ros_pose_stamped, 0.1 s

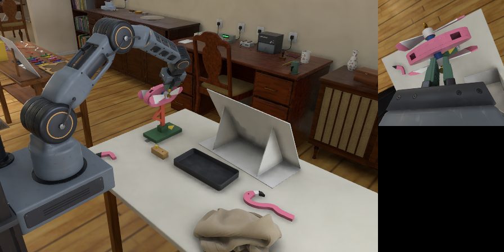R 649 163 1050, 16 57 -81, 96 -26 0, 12. Base. Camera -228 -827 1556, 63 62 -47, 70 -71 1
pose: {position: {x: 0.6486, y: 0.1631, z: 1.0501}, orientation: {x: -0.756, y: -0.576, z: -0.247, w: 0.189}}
gripper: {position: 0.0117}
base: {forward: 0.0000, left: 0.0000, turn_left: 0.000}

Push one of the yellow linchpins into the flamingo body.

pose: {position: {x: 0.6486, y: 0.1632, z: 1.0449}, orientation: {x: -0.755, y: -0.576, z: -0.249, w: 0.188}}
gripper: {position: 0.0003}
